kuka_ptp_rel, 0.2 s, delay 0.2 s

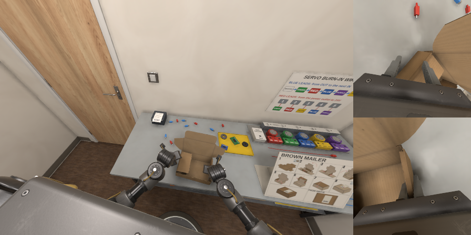R joints 9 11 -45 88 12 -69 35, 478 -121 829, 42 -2 -91, -1 -100 1, 9. L joints 1 6 -29 100 11 -71 53, 476 123 882, 47 -10 -88, 48 -81 34, 55. Torso joints 943. Base. Camera 128 22 1641, 68 18 -71, 26 -97 0

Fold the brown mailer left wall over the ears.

R: PTP_REL {A1 -0.03, A2 0.04, A3 0.01, A4 0.05, A5 0.00, A6 0.02, A7 0.00}
R: GRIP(0.0)
L: PTP_REL {A1 2.68, A2 1.47, A3 -5.56, A4 -1.77, A5 3.15, A6 -1.11, A7 -0.59}
L: GRIP(52.3)
